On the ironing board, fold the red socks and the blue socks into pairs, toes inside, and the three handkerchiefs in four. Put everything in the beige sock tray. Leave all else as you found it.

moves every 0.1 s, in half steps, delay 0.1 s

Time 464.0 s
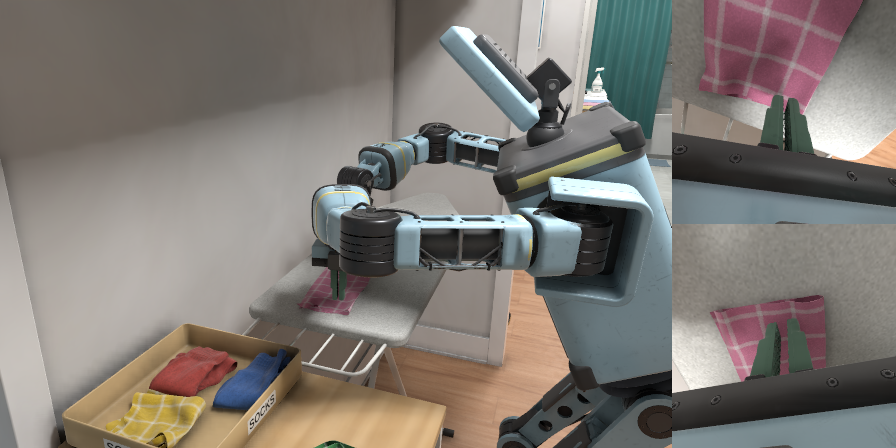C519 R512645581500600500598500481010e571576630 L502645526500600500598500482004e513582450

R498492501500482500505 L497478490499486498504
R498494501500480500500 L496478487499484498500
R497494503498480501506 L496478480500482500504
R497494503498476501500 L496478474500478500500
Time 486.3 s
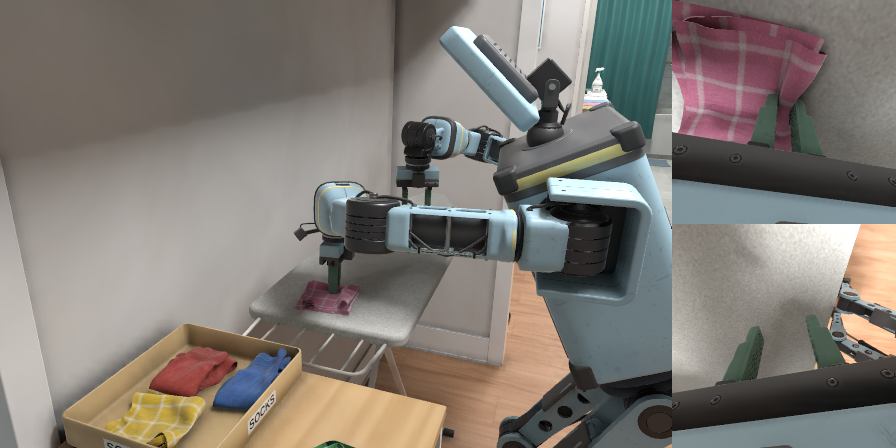C519 R555622607500600500600500495047e612584657 L499652549498600492526508596015e516585479

L498506494
L498506494496500501495
L498504492496500501500
L498504492496500501494
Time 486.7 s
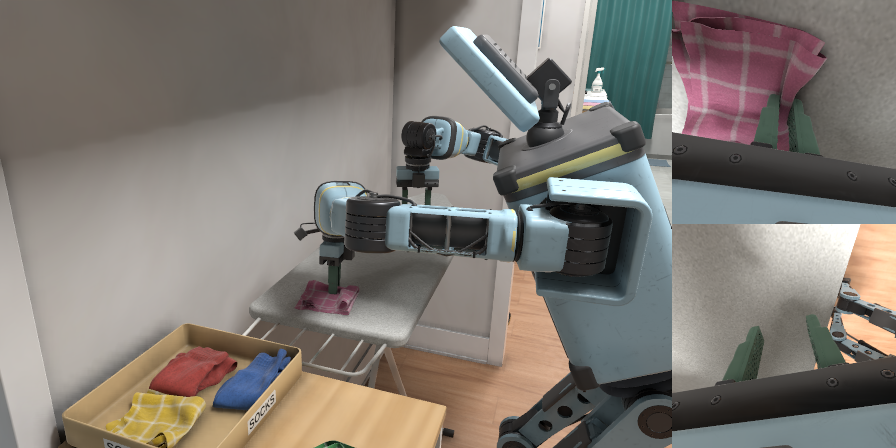C519 R555622607500600500600500495047e612584657 L499652548497599490525510596012e516584479

L498506492
hold
L498506494
hold
hold
L498506494
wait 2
L499494496
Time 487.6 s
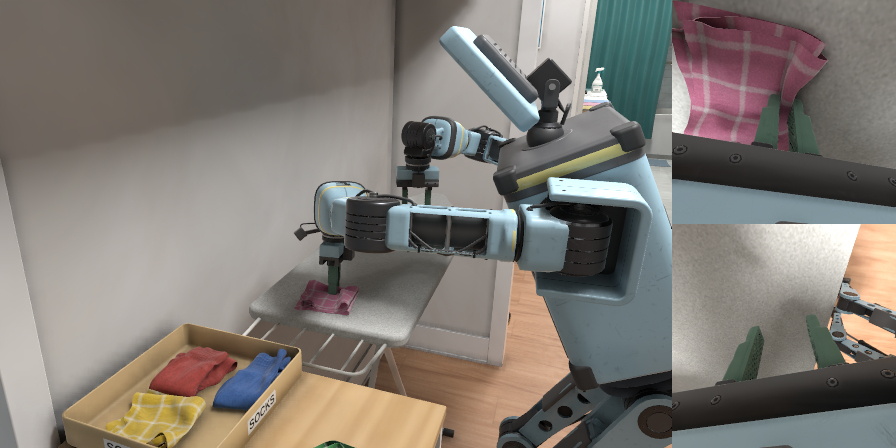C519 R555622607500600500600500495047e612584657 L499652547497599489525511596011e516584479

L498486492
L498478492498502501500
L498476494
L499476496498500501500
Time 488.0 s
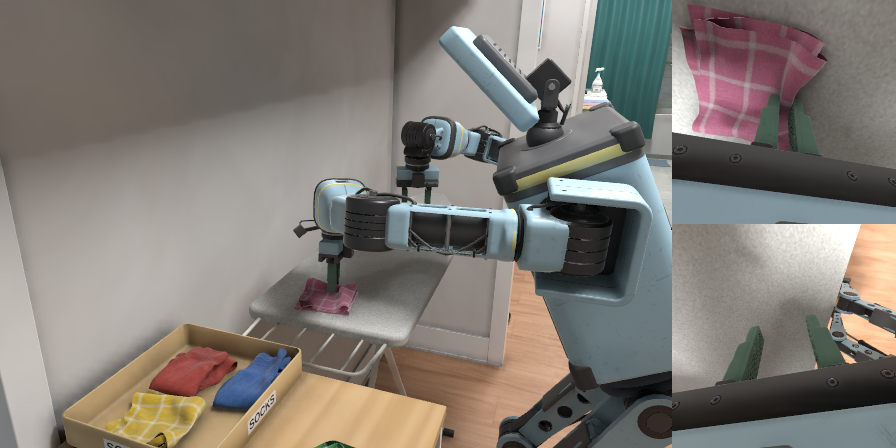C519 R554622607500600500600500495047e611584657 L498650546496599488526512596011e516583478

L498474494496500499500
L498470492
L498468492498500501500
L498464488498500501500
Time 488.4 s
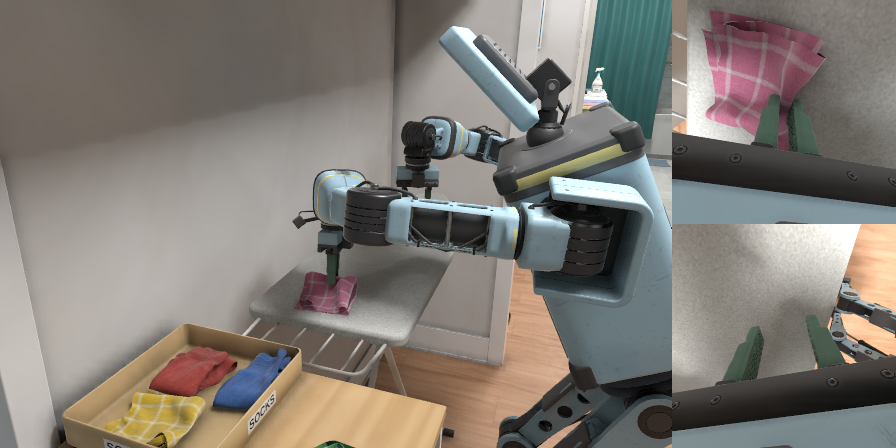C519 R554622607500600500600500495047e612584657 L498644545497599486526514595011e516580477

L498460486496500501500
L497454484e501468489
L496450482496500501500
L493444477496500501500
